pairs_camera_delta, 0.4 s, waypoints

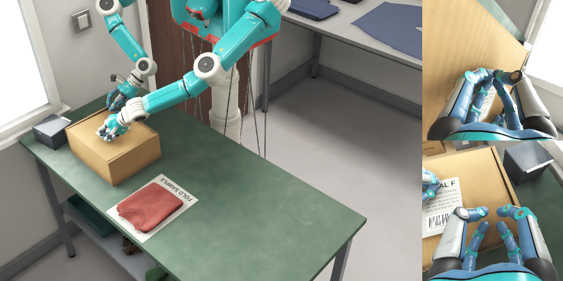R -389 -128 1893, -64 75 16, 9 -13 99, 21, tips 0 -18 123, 18 0 123, 0 17 123, -17 0 123. L -400 -25 1790, -68 39 62, -69 -5 -72, 4, tips 0 9 123, 8 0 123, 0 -8 123, -9 0 123. Base. Camera 1257, -3 -76 -64

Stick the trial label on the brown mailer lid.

R: position x=-9 y=+3 z=+10 rotation rx=+0.9 ry=-0.3 rz=-2.0 grip=-1 thumb thumb_x=+0 thumb_y=+0 thumb_z=+0 index index_x=-1 index_y=+0 index_z=+0 middle middle_x=+0 middle_y=-1 middle_z=+0 ring ring_x=+0 ring_y=+0 ring_z=+0 | L: position x=+1 y=+2 z=+2 rotation rx=+0.1 ry=-0.1 rz=-0.7 grip=+2 thumb thumb_x=+0 thumb_y=+0 thumb_z=+0 index index_x=+8 index_y=+0 index_z=+3 middle middle_x=+0 middle_y=-4 middle_z=+2 ring ring_x=-1 ring_y=+0 ring_z=+1 | base forward=+0 left=+0 turn_left=+0.0
